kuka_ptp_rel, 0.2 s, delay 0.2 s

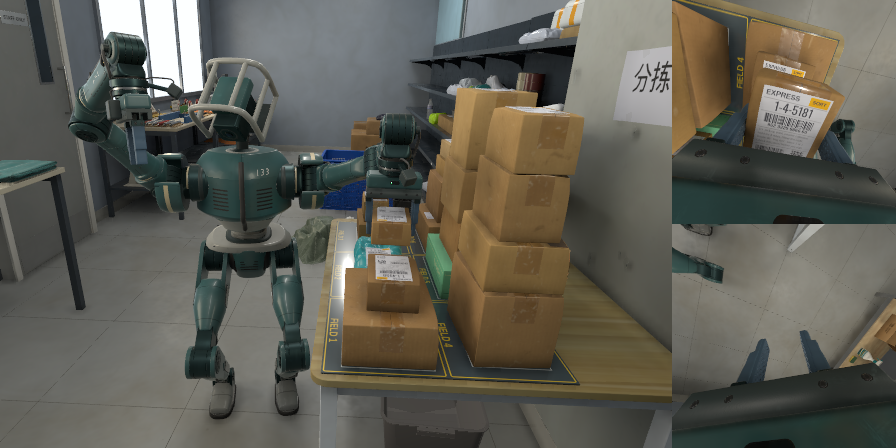R joints 137 26 -98 61 118 -111 -79, 488 -181 1123, 18 4 -98, 87 46 18, 44. L joints 114 31 -89 43 95 -114 1, 571 333 987, -1 0 -100, -20 -98 0, 80. Torso joints 185. Base. Camera 1417 81 1307, -93 15 -34, 15 99 3

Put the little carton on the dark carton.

L: PTP_REL {A1 -2.42, A2 3.02, A3 0.45, A4 5.20, A5 -0.25, A6 2.08, A7 2.44}
L: GRIP(74.4)
